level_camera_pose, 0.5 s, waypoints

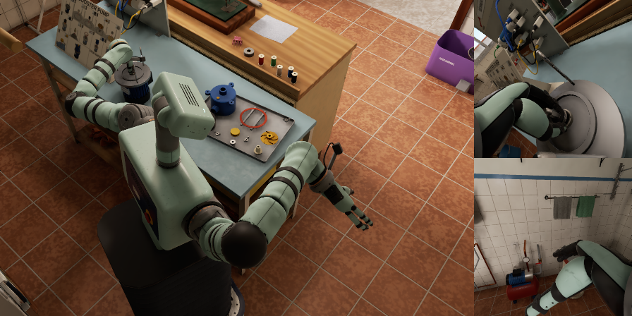R 316 958 598, 68 71 17, 26 -2 -96, 81, tips 13 -10 103, 18 89 104, 3 90 105. L -441 1281 1481, 0 100 0, 20 0 -98, 16, tips 12 -24 104, 20 -54 105, 5 -50 105. Base. Camera 1438, 1 79 62, 100 -1 0
R579740399568571517526498404081t500500500i500500500m500500500 L390820620500600500520500402016t500500500i500500500m500500500 B500500500

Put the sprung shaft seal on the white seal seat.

L390820620500600500520500402022t500504500i500496500m500497500
